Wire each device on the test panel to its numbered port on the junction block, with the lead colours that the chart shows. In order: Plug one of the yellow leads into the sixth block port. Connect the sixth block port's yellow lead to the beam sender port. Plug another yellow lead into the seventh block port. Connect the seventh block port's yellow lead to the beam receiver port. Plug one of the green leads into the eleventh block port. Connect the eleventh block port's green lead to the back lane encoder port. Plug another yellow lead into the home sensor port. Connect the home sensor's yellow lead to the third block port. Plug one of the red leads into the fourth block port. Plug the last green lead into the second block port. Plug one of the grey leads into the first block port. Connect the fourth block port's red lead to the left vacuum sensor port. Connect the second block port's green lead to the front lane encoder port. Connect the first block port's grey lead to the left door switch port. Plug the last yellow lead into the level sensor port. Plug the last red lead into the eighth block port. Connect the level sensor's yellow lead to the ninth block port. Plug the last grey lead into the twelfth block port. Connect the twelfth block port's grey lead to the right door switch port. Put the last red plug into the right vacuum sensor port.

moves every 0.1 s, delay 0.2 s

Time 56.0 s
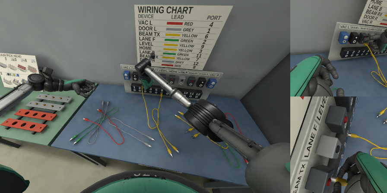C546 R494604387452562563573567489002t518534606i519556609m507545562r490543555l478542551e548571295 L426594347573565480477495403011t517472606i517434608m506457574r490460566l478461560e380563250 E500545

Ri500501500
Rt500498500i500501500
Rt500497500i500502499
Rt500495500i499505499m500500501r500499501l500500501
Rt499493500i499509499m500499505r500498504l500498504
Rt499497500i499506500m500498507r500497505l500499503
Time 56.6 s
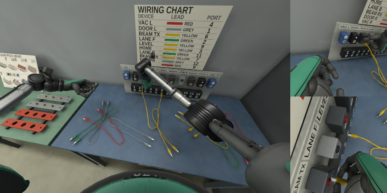C546 R494604388452562563573567489007t518530607i518559608m507545562r490543555l478542551e548571294 L426595347573565480477495403011t517472606i517434608m506457574r490460566l478461560e380563250 E500545

Rt500501500m500498508r500499506l500499504
Rm500500506r500500503l500500503
Ri500499500m500501504r500500502l500500503
R501499500t500501500m500500503r500500502l501500502
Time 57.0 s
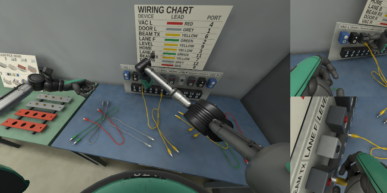C546 R494604388452562563573567489013t517527607i517566608m507543571r490540562l478540555e548571294 L426595347573565480477495403011t517472606i517434608m506457574r490460566l478461560e380563250 E500545

R503497499m499500503
R505493497r500500502l501500501
R509487489r500500502
R513482480l500499501
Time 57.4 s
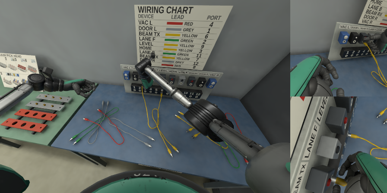C546 R495603387452562563573568489011t518528607i517566608m506543574r490541564l478540558e550571294 L426595347573565480477495403011t517472606i517434608m506457574r490460566l478461560e380563250 E500545

R517479472502499499500e528512493
R518478469504498497500e531511491
R522482472508494494500l501499501
R527488477512490491500
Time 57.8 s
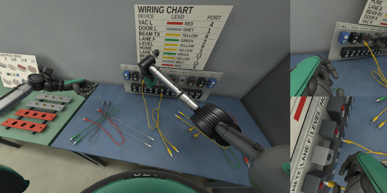C546 R501595378452561564574567491011t518529607i517566608m506543575r490540566l478539559e560576291 L426595347573565479477495403011t517472606i517434608m506457574r490460566l478461560e380563250 E500545

R536501477508486488500
R544514474502483486500e554504476
R549522472498481484500e558499472
R551525470498480484500e558494467
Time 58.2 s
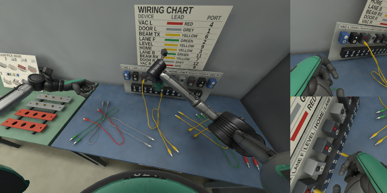C546 R513593368451560563582556511011t518528607i517566608m506543575r490540566l479539560e580580283 L426595347573565480477495403011t517472606i517434608m506457574r490460566l478461560e380563250 E500545

R551526470499480484500e556489463
R551526470500480483500e554483460
R550526470501480483500e551476457
R550526470502480483500e547469456
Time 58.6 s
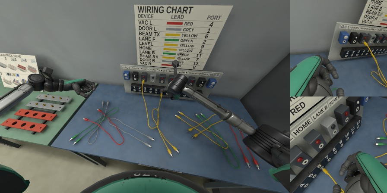C546 R534604355451572549587536535011t518529607i517566608m506543575r490540566l479539560e603575268 L426595347573565480477495403011t517472606i517434608m506457574r490460566l478461560e380563250 E500545

R549527471504479484500
R546531472506479485500
R536536478507482488500
R524542486506486491500
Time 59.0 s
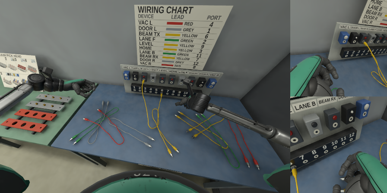C546 R555616342456581539578513561011t518529607i517566608m506543575r490540566l479539560e621561250 L426594347573565480477495403011t517472606i517434608m506457574r490460566l478461560e380563250 E500545

R510543495504491495500
R500538501
R497523502
R498509501
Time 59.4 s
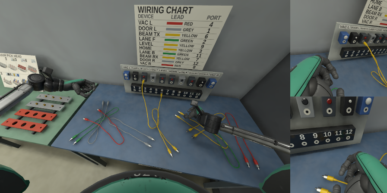C546 R563633338459583537566500575011t518529607i517566608m506543575r490540566l479539560e621562246 L426594347573565480477495403011t517472606i517434608m506457574r490460566l478461560e380563250 E500545

hold
hold
hold
hold
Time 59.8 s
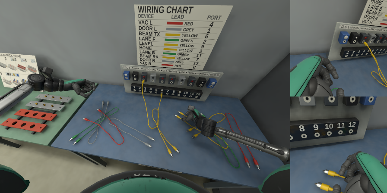C546 R562637338459583537567500574011t518529607i517566608m506543575r490540566l479539560e621564246 L426594347573565480477495403011t517472606i517434608m506457574r490460566l478461560e380563250 E500545

R492507505
R484514509500501500500
R481518511
R482517511500501500500
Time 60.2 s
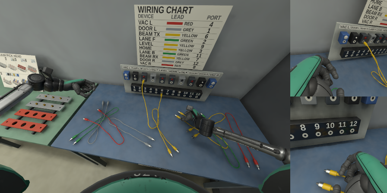C546 R559640340459583537567500574011t518529607i517566608m506543575r490540566l479539560e618569247 L426594347573565480477495403011t517472606i517434608m506457574r490460566l478461560e380563250 E500545

R487516507500501500500e488515509
R494514503
R499513501
R500512499
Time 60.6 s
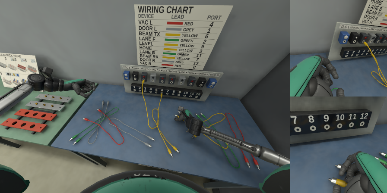C546 R554646343459583538568500573011t518529607i517566608m506543575r490540566l479539560e613575251 L426594347573565480477495403011t517472606i517434608m506457574r490460566l478461560e380563250 E500545

R500507499
Rm500500501
Rt500503500i501497500
Rt500505500i501494500
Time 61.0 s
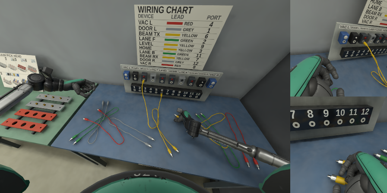C546 R554649343459583538568500573011t518529607i517566608m506543573r490540566l479539560e612577251 L426594347573565480477495403011t517472606i517434608m506457574r490460566l478461560e380563251 E500545

hold
Ri500494500
Ri500494500
Rt500498499i500498499
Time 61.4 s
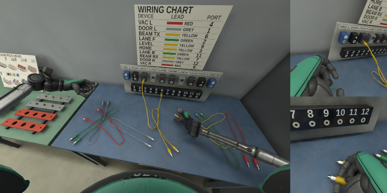C546 R554649343459583538568500573004t518533607i518560609m506543573r490540566l479539560e612577251 L426594347573565480477495403011t517472606i517434608m506457574r490460566l478461560e380563250 E500545

Rt501506496i502492495m500501500r500500499l500501499
Rt501514493i503485491m500500498r500500497l500500497
Rt502518490i504482488m500500497
Rt502517491i503483489m500500497r500500497l501500497
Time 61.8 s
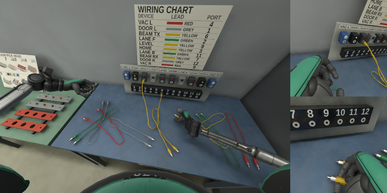C546 R554649343459583538568500573002t518534605i519557608m506544571r490541565l479539558e612577251 L426594347573565480477495403011t517472606i517434608m506457574r490460566l478461560e380563250 E500545

Rt502517491m500500497r500500497
Rm500500497l501501498
Rm500500497r500500497l500500498
R500498500
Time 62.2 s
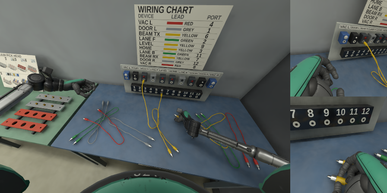C546 R554649343459583538568500573000t518535605i519557607m506543567r490540561l479539555e612577251 L426594347573565480477495403011t517472606i517434608m506457574r490460566l478461560e380563250 E500545

R500493500i504482489m500500497r500501497l500500498
R500485500t501515491i503484490m500501498l500501498
R500479500t501511494i503487493m500501498r500501497l500501498
R500473500t501507497i502491496m500501498
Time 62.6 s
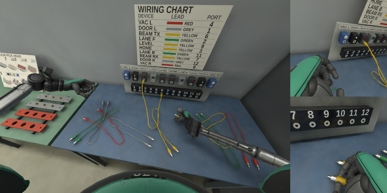C546 R554646343459583538568500573001t518535605i519557608m506544564r490541558l479540553e612576251 L426594347573565480477495403011t517472606i517434608m506457574r490460566l478461560e380563250 E500545

R500472500r499501498l500501499
R500481500i502490495
Rr500502499l500501499
hold
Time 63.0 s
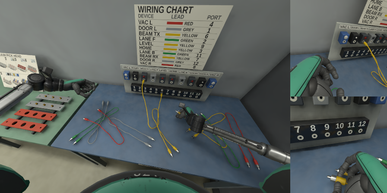C546 R554637343459583538568500573002t518534606i519557609m506545562r490542556l478541551e615572250 L426594347573565480477495403011t517472606i517434608m506457574r490460566l478461560e380562250 E500545

Rr500501500
hold
hold
hold
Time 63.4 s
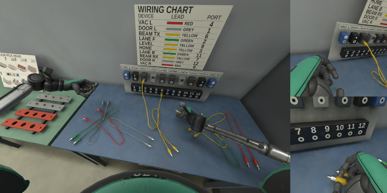C546 R554636343459583538568500573002t518534606i518557609m506545562r490543555l478542550e615571250 L426594347573565480477495403011t517472606i517434608m506457574r490460566l478461560e380562250 E500545

R500497500500502501500
R498484502497511503500
R495471503494520505500e493503514
R491467505493524508500t500509496i502489494m500500501
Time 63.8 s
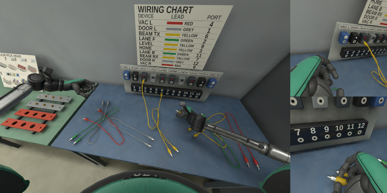C546 R554634343460583539573502569002t518534606i518557609m506545562r490543556l478542550e615572251 L426594347573565480477495403011t517472606i517434608m506457574r490460566l478461560e380563250 E500545

R487471507495525509500t501511495i503488493
R483478510497526510500t501513493i503486491
R479484514500526511500t502514492i500485489
R474491518503525512500t504516491i497485489
